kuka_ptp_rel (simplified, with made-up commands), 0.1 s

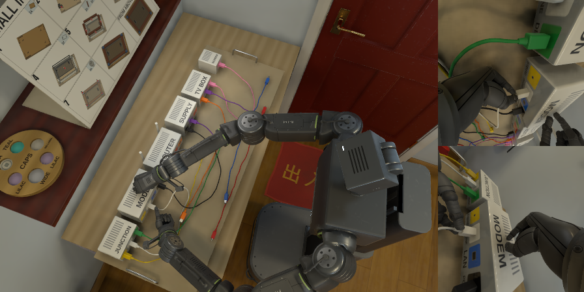R joints 75 1 -86 45 54 -31 9, 716 63 105, 37 -2 -93, 68 68 26, 0, tips 10 33 102, 13 50 105, 5 37 62, -8 34 55, -18 33 50. L joints 50 35 -61 69 96 -39 133, 651 112 52, 56 -83 -1, 3 1 100, 0, tips 12 -35 103, 13 -49 106, 5 -38 53, -8 -35 47, -18 -35 43. Torso joints 730. Base. Camera 383 402 1397, 6 -41 -91, -98 -22 3

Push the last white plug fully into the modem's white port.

R: PTP_REL {A1 0.48, A2 0.53, A3 0.13, A4 1.30, A5 -0.46, A6 -0.82, A7 0.80}
R: GRIP(29.8)
L: PTP_REL {A1 -0.21, A2 0.34, A3 -0.02, A4 0.54, A5 -0.10, A6 0.16, A7 0.20}
L: SET_thumb({thumb_x -0.5, thumb_y 8.0, thumb_z 3.0})
L: SET_index({index_x -1.5, index_y -7.9, index_z 3.2})
L: SET_middle({middle_x 0.1, middle_y 0.5, middle_z 1.9})
L: SET_ring({ring_x 0.6, ring_y 0.6, ring_z 2.0})
L: SET_little({little_x 0.2, little_y 1.0, little_z 1.9})
